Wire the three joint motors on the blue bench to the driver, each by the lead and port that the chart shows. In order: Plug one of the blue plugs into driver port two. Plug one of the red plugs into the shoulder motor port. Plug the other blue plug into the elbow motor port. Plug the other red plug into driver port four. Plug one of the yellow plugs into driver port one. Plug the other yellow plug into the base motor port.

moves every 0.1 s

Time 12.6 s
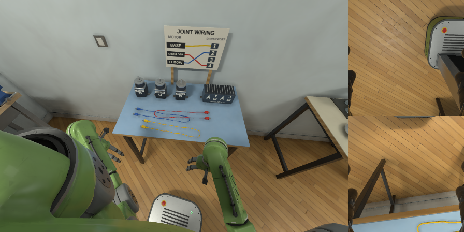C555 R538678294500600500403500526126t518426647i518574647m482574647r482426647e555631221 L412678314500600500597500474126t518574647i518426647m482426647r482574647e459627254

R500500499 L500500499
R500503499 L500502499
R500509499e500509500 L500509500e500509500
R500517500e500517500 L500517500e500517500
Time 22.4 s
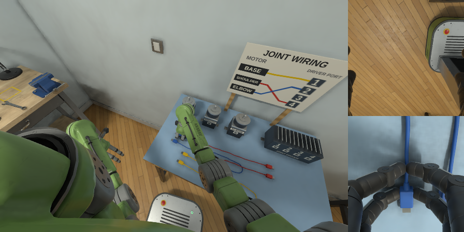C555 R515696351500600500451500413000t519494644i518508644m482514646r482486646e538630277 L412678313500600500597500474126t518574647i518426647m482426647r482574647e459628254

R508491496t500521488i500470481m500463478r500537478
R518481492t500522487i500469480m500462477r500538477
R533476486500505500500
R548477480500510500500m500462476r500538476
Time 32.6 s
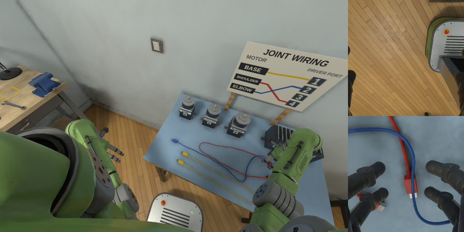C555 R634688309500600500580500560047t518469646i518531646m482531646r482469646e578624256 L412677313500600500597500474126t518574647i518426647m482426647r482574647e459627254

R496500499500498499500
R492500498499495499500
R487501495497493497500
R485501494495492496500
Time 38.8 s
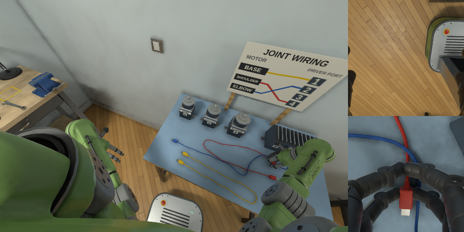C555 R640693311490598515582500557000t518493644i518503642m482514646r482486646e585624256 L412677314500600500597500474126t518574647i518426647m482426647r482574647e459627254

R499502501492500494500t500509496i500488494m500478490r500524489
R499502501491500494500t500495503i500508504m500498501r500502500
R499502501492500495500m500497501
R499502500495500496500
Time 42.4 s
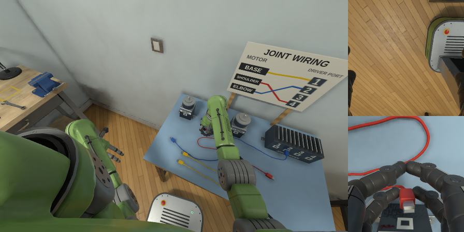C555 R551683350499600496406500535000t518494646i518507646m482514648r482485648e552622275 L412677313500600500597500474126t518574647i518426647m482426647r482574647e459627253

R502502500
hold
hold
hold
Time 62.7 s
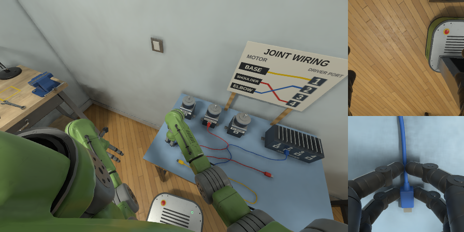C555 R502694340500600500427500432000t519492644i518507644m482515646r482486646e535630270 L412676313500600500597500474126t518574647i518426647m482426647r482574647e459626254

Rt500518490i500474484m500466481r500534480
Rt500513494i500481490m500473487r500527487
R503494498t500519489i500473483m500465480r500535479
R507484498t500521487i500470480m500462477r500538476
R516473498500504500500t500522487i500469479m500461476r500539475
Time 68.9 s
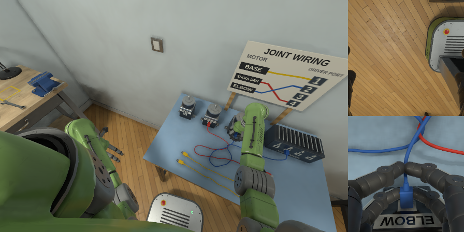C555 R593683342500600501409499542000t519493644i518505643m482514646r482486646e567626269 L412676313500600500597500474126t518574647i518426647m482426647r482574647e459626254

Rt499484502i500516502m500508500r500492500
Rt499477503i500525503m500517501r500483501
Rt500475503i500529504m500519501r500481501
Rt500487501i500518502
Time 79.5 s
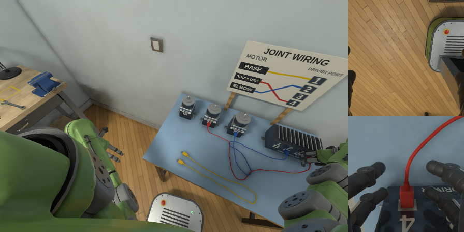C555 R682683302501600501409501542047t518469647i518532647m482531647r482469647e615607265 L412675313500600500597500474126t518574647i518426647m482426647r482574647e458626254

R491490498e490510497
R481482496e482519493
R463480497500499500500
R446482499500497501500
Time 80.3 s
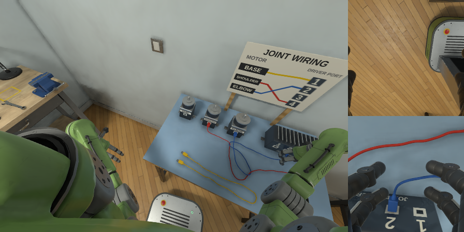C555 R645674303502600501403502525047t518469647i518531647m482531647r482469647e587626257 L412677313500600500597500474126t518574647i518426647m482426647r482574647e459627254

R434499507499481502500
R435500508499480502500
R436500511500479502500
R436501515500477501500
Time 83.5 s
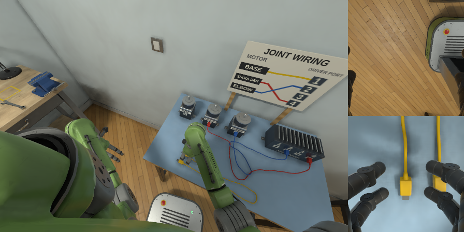C555 R523687316500600500441500419046t518469647i518531647m482531647r482469647e548635244 L412676313500600500597500474126t518574647i518426647m482426647r482574647e459626254

R500505499500501500500t500509500i500491500m500492500r500508500
R500510499500502500500t500512500i500488500m500488500r500512500
R501513499t500512500i500488500m500488500r500512500
R501512499t500512500i500487500m500488500r500512500
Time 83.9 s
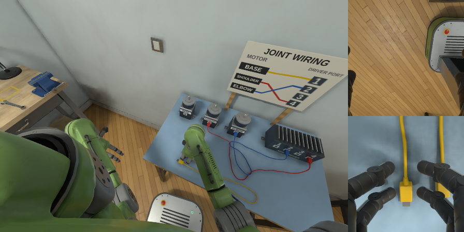C555 R523691316500600500440500420022t518482647i518520647m482520647r482480647e548636244 L412676313500600500597500474126t518574647i518426647m482426647r482574647e459626254

R500510499t500504498i500494498m500495498r500505498
R500506499t500513495i500481493m500482493r500518493
Rt500502500i500497500m500499500r500501500
Rt500509497i500487495m500486495r500515495
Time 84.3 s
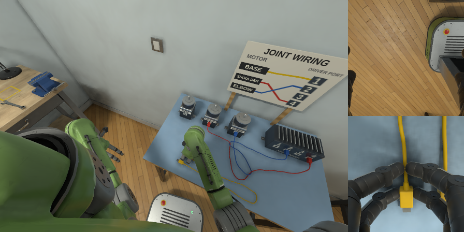C555 R523693316500600500440500420002t518491645i518508644m482515646r482485646e548637243 L412676314500600500597500474126t518574647i518426647m482426647r482574647e459626254

R500500499500501500500t500515493i500479488m500472486r500528486
Rt500523487i500469480m500462478r500538478
Rt500519490i500473484m500466481r500534481
Rt500517491i500476486m500469483r500532483
R501499499t500518489i500474483m500467481r500534481 L501499501t500497500i500503500m500503500r500497500
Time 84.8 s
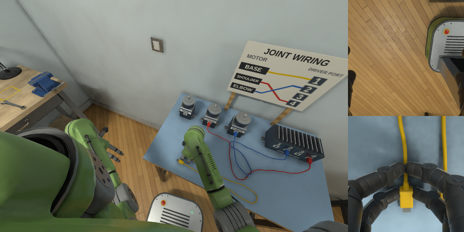C555 R523694316500600500439500421000t518493644i518506644m482514645r482486645e548637243 L412676314500600500597500474126t518574647i518426647m482426647r482574647e459626254

R505491499t500521487i500470480m500463478r500538477 L504500508500503500500t500492500i500509500m500509500r500491500
R510481499t500522487i500469479m500462477 L507500518500507500500t500488500i500512500m500512500r500488500
R520472498500504500500r500539476 L506500533500510500500t500489500i500511500m500511500r500489500
R530468497500508500500 L506500544501512500500t500492500i500511500m500511500r500489500
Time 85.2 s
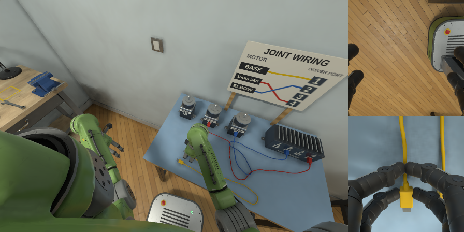C555 R527687316500600500438500422000t518493644i518506644m482513645r482486645e549635242 L414676322500600499594500466109t518562647i518438647m482438647r482562647e456626259

R539470496500512500500t500522486m500462476 L522501538501516500500t500494500i500511500m500511500r500489500
R546476495499515500500 L541501525501520500500t500495500i500511500m500511500r500489500
R550483494499517500500 L552501514501522500500t500495500i500511500m500511500r500489500
R551488495500519499500 L554501509501523500500t500493500i500511500m500511500r500489500
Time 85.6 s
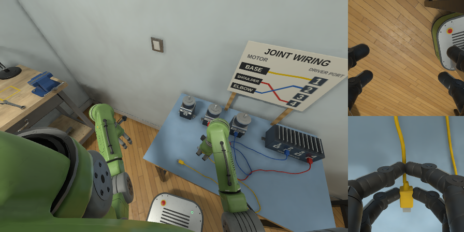C555 R546676314499600500423499436000t518493644i518506644m482514645r482486645e552631239 L428677334499600500581500442089t518555647i518450647m482450647r482550647e455626263

R551492499500519499500 L554501505500524499500t500492500i500511500m500511500r500489500
R550495504500520499500 L554502503500524499500t500491500i500512500m500512500r500488500
R550497507500520499500 L553502501500523499500t500491500i500512500m500512500r500488500
R550497505500520500500t500521487 L553503498500523499500t500491500i500505500m500505500r500495500
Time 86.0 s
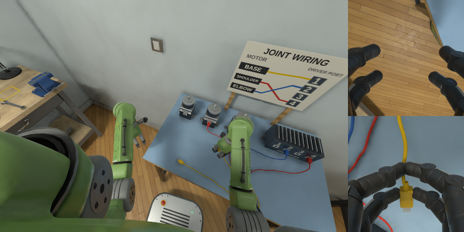C555 R566674316499600500408499460000t518495643i518505643m482513645r482486645e554629242 L450678337499600500557500418066t518545647i518463647m482463647r482536647e457626261

R550497500500521500500 L554502496500524499500t500492500i500505500m500505500r500495500
R550497495500521499500 L554502493500524499500t500490500i500503500m500503500r500497500
R500499498500500499500 L499500498500500499500t500498499i500505499m500505499r500495499
Lt500497500i500508499m500508499r500492499
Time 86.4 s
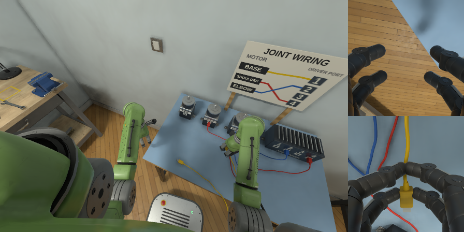C555 R573673316498600500405498469000t518495643i518505644m482513645r482486645e555629243 L457678337499600500547501412050t518535647i518468647m482468647r482532647e457626260

L499500498500500500500t500498499
Lr500496499
Lt500497500
Lt500497501i500495501m500495501r500505501
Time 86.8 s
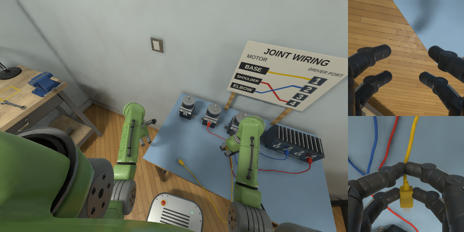C555 R574673316498600500405499470000t518495643i518505643m482513645r482486645e556629243 L457678337499600500547501412042t518533646i518475646m482475646r482525646e457626260

hold
Lt500499500r500505501
hold
hold
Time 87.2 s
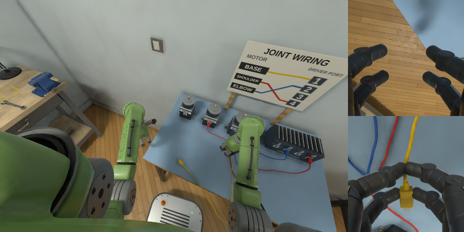C555 R574673316499600500405499469000t518495643i518505643m482513645r482486645e556629243 L457677337499600500547501412045t518531647i518470647m482470647r482531647e457626260

hold
hold
hold
hold
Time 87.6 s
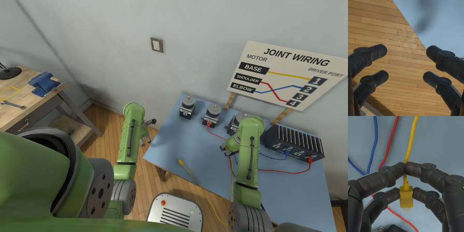C555 R574673316499600500405499469000t518495643i518505643m482513645r482486645e556629243 L457678337499600500547501412045t518531647i518470647m482470647r482531647e457626260

hold
hold
hold
hold
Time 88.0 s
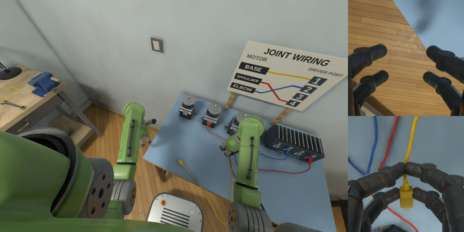C555 R574673316499600500405499469000t518495643i518505643m482513645r482486645e556629243 L457677337499600500547501412045t518531647i518470647m482470647r482531647e457626260

L508501501500503500500
L517501504500506500500
L499499499500500500500
hold
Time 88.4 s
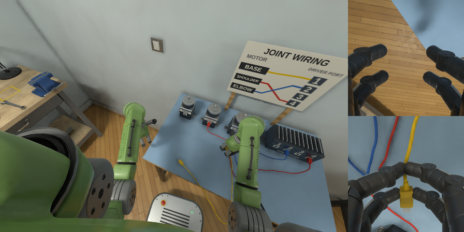C555 R574673316499600500405499469000t518495643i518505643m482513645r482486645e556629243 L458678337499600500547501412045t518531647i518470647m482470647r482531647e457626260

hold
L500500499
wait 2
L499499507500502500500
L499499516500506499500
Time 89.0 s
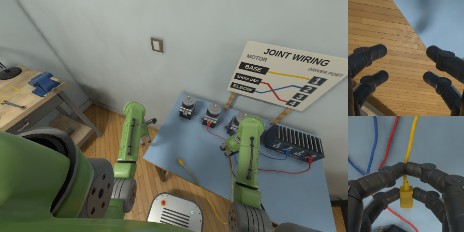C555 R574673316499600500405499469000t518495643i518505643m482513645r482486645e556629244 L457678339499600500545501411045t518531647i518470647m482470647r482531647e457626262

L504499522500510499500
L510500524500514499500
L520500518501516500500
L528500508501517500500
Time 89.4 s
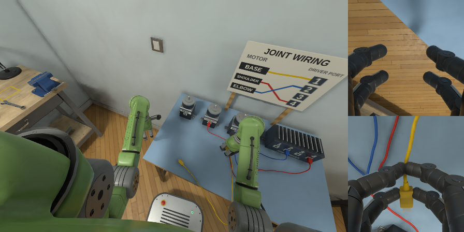C555 R574674316499600500405499469000t518495643i518505643m482513645r482486645e556629243 L464678347500600500526500403045t518531647i518470647m482470647r482531647e458626271

L534499499501516500500
L536500493500516499500
L536500488500516499500
L535501484500516499500
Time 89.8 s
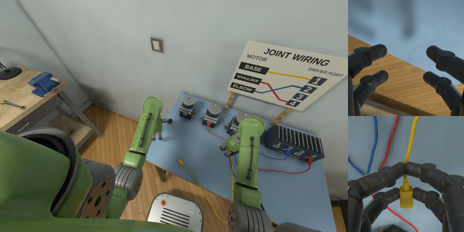C555 R574673316499600500405499469000t518495643i518505643m482513645r482486645e555629243 L478678345500600500502500400045t518531647i518470647m482470647r482531647e460626271

L533502481500516499500
L532502478500516500500
L530501475500515500500e501504489
L529501473500515499500e500504489
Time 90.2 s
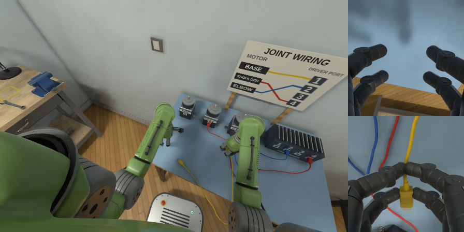C555 R574673316499600500405499469000t518495643i518505643m482513645r482486645e556628243 L492679335499600501479500402045t518531647i518470647m482470647r482531647e461627266

L528502472499515499500e498503488
L527502471499516499500e498501489
L525502469499516500500e497501489
L523502468500515500500e495501489
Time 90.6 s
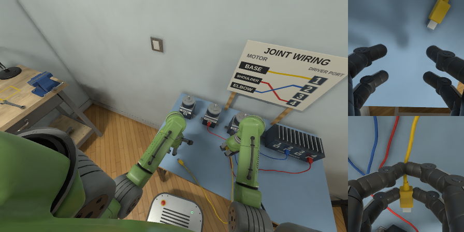C555 R574673316499600500405499469000t518495643i518505643m482513645r482486645e556628243 L503679323499600500457500410045t518531647i518470647m482470647r482531647e460628261

L522502467500515499500e494501489
L521503466499515499500e493502490
L518505467499515499500
L515507470499514500500
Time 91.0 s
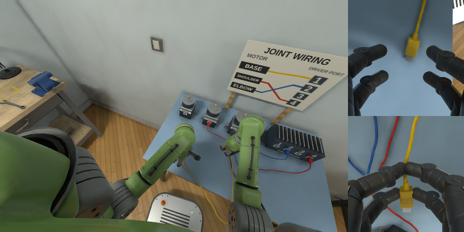C555 R574672316499600500405499469000t518495643i518505643m482513645r482486645e556628244 L512681309500600501438500421045t518531647i518470647m482470647r482531647e457628257

L511510477499513500500
L507512484499511499500
L504510492500507499500
L501508496500504500500
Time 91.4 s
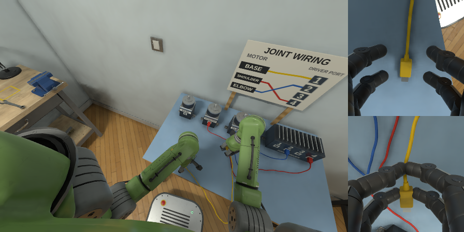C555 R574673316498600500405499469000t518495643i518505643m482513645r482486645e556628244 L515685304500600500428500430045t518531647i518470647m482470647r482531647e455630255

L500504498500502500500
L500501499
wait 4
R499499499 L499499499
L499499498
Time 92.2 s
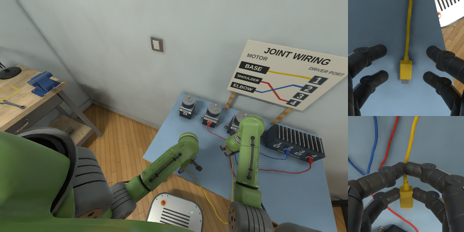C555 R574672316498600500405499469000t518495643i518505643m482513645r482486645e556628244 L515686304500600500427500431045t518531647i518470647m482470647r482531647e455631255

R499499499
hold
hold
L500505499500501500500t500495500i500506500m500506500r500494500
L500510499500502500500t500489500i500512500m500512500r500489500
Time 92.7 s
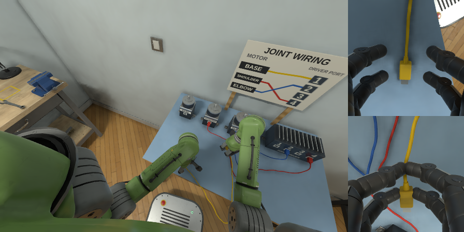C555 R573672316498600500405499469000t518495643i518505643m482513645r482486645e556628244 L515687303500600500427500432044t518530647i518470647m482470647r482530647e455631255

L499513499500502500500t500488500i500513500m500513500r500488500
L499513499t500488500i500513500m500513500r500488500
L499510499t500497499i500505498m500505498r500496499
L500506499t500488496i500518493m500518493r500482494
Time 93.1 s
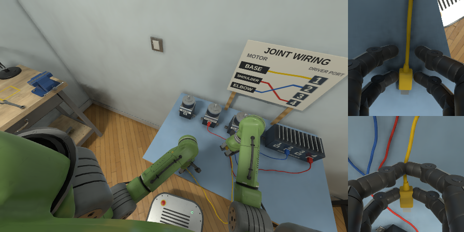C555 R573672316498600500405499469000t518495643i518505643m482513645r482486645e556628244 L515692303500600500426500433016t518517646i518484647m482484647r482517647e455632255

Lt500497500i500504500m500504500r500496500
Lm500498501r500501501
Li500496502m500501500r500498500
Lt500490496i500514493m500518492r500482492
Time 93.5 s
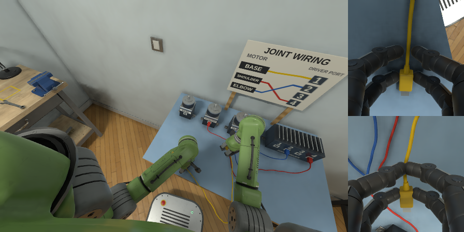C555 R573672316498600500405499469000t518495643i518505643m482513645r482486645e556628244 L515692304500600500426500433008t518514646i518489646m482485647r482516647e455633255

Lt500480489i500528483m500531483r500469483
L499501499t500479488i500530481m500534480r500466480
Lt500485493i500521488m500528486r500472486
Lt500485492i500522487m500530484r500470485
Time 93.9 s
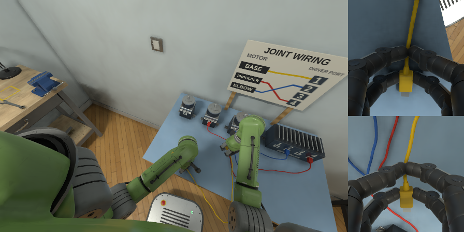C555 R573672316498600500405499469000t518495643i518505643m482513645r482486645e555628244 L515693303500600500426500433000t519509644i518495643m482487645r482514645e455633255

Lt500483491i500524486m500531483r500469484
hold
Lt500484492i500523487m500531484
Lm500530485r500470485
R505499500500501500500 L499494502500501500500t500479488i500529481m500537478r500464479
R514499501500503500500 L499483505500502500500t500478487i500530479m500538476r500462477
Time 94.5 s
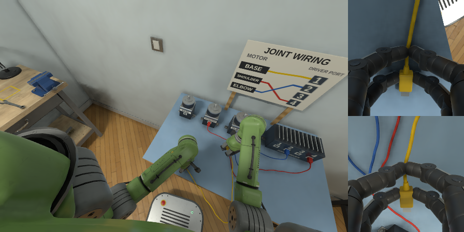C555 R575672316498600500404499471000t518495643i518505643m482513645r482486645e556628244 L515691304500600500425500434000t519509644i518495644m482487646r482514646e455632255

R527499501500506500500 L500471514500507500500t500477486i500531478m500539475
R538499500500509500500 L499463522500514500500m500539476
R544498495500512500500 L498464532500521500500
R546498488500516499500 L497471539501525500500
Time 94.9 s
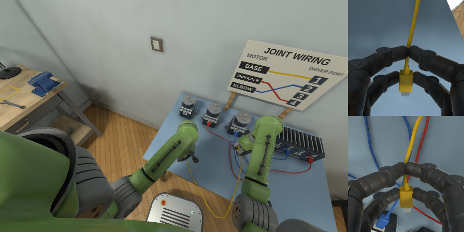C555 R591672316498600500401498485000t518495643i518505643m482513645r482486645e560627248 L514677315501600500412501453000t519509644i518496643m482487646r482514646e460629259

R545499484500518499500 L496480543501527500500
R544499484500519499500 L495488544501528501500
R544499486500519499500 L495493545501528501500
R545499489500519499500 L495496546501528500500
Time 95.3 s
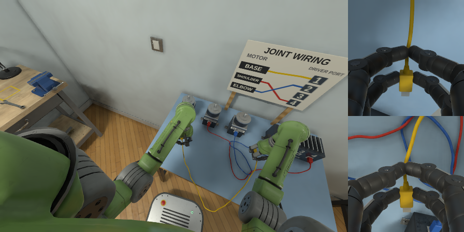C555 R611672310498600501401498513000t518495643i518505643m482513645r482486645e565626249 L512672334500600500400500492000t519509644i518496643m482487646r482514646e468628271

R546500491500518499500 L495498547501528500500
R547501491500517499500 L495500548501527500500i500530479
R546505494500515499500 L496504548502525500500
R544510498500513499500 L498509548502522499500
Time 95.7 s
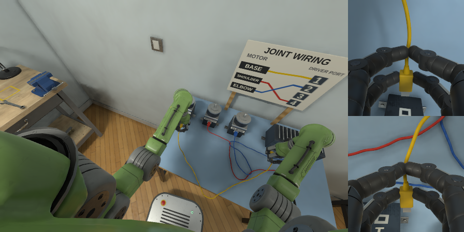C555 R630674307498600501407498536000t518495643i518505643m482513645r482486645e575624253 L510674355500600500405500530000t519508644i518496643m482487646r482514646e473627286

R536514503500509499500 L500515543501515499500
R526517508 L503519534501507500500
R515516509 L504518522502502500500
R506512507 L503514513t500478487
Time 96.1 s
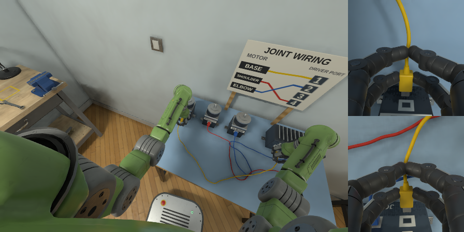C555 R641681309498600500409498541000t519495643i518505643m482513645r482486645e583624257 L511681367501600500408501540000t519508644i518496643m482487646r482514646e477626298

R501506504 L501508505
hold
hold
hold
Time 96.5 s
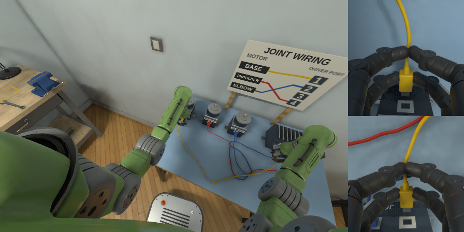C555 R641682311499600501409498541000t519495643i518505643m482513645r482486645e584625259 L512682369501600501408500539000t519508644i518496643m482487646r482514646e478627299

hold
hold
Lr500461476
R498499500
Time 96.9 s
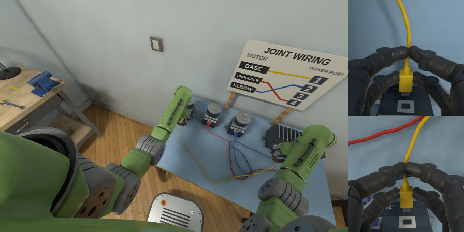C555 R641682311499600501409498541000t519495643i518505643m482513645r482486645e584625259 L512682369501600501408500539000t519508644i518496643m482487646r482514646e477627299

hold
hold
hold
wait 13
R500498502 L499499502
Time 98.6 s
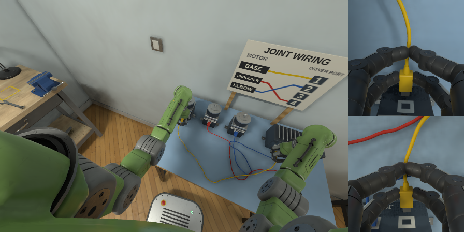C555 R641682311499600501409498541000t518495643i518505643m482513645r482486645e584625259 L512682369501600501408500539000t519508644i518496643m482487646r482514645e477627299

R501498505500500499500 L500499505
R501498506 L501499507499500500500
R501499507 L502499508
R502498508 L502498508
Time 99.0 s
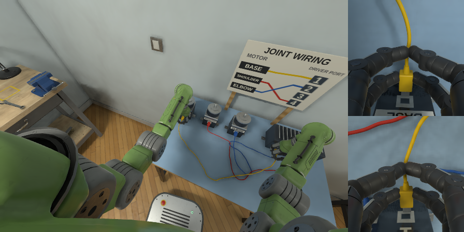C555 R642682314499600501409499541000t518495643i518505643m482513645r482486645e585624261 L513682372501600500408501539000t519508644i518496643m482487646r482514645e479625302

R503498507 L502499507
R502499506 L502499507
R502499505 L502499505
R501499504 L501498504m500539475
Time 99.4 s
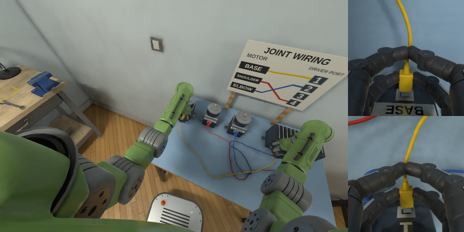C555 R643682316499600500409499541000t518495643i518505643m482514645r482486645e587623263 L514682375501600500408501539000t519507643i518497643m482487646r482514646e480623305

R501498505 L501499502
hold
L500500502
hold
